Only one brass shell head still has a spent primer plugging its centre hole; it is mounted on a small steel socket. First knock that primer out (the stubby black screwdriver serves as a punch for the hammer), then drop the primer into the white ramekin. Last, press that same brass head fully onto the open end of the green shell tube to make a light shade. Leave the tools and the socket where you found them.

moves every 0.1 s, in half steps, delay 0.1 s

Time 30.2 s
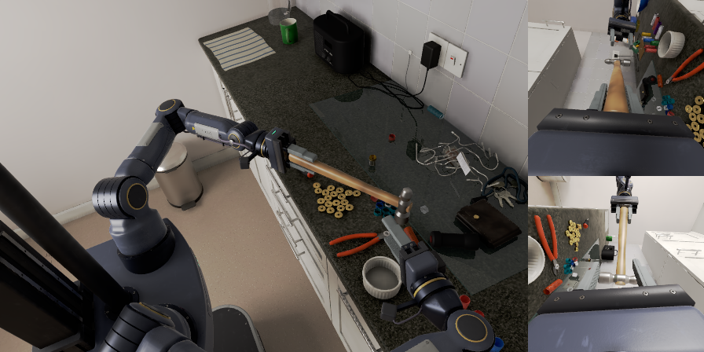C546 R536663358470506595484401501060e482656267 L505658405579499438501600500032e397667485

R466510557497478470500 L491468610486494482500
R468508555497478470500 L491468606488494483500
R468508555497478470497 L494468604489494485500
R468508555497478470500 L494468602489494485500
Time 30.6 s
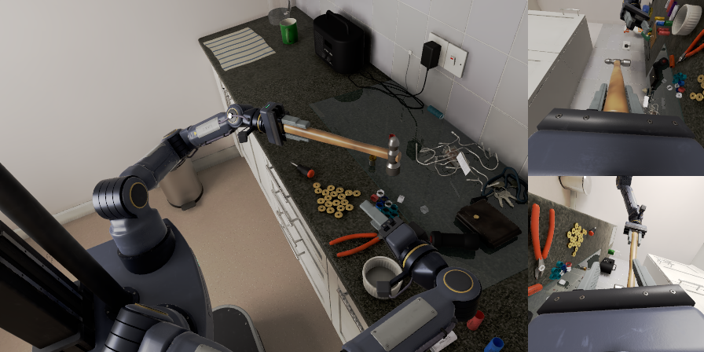C546 R530665370456516588461408498060e487655276 L504652430581490442509599494032e391695482

R468508555497478470500 L494468604487492485500
R468510555497478470500 L493468606487492485500
R471510553497480470500 L494468602489494485500
R471510553497478470500 L494468602491494485500e515510491
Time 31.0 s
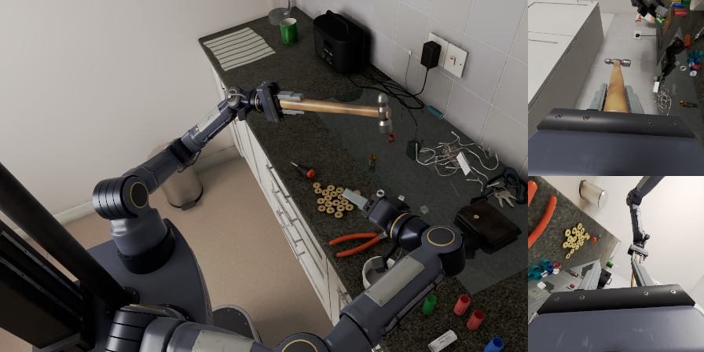C546 R523668382447529580442419492057e491653287 L503647453582481446516598489032e390703479

R470510555497478470500e510494559 L494470598489494485500e517502496
R470510555497478470497 L495472590491494487500
R470508555497478470500 L495476568493494489500
R470508555497478470500 L495480546493496491500
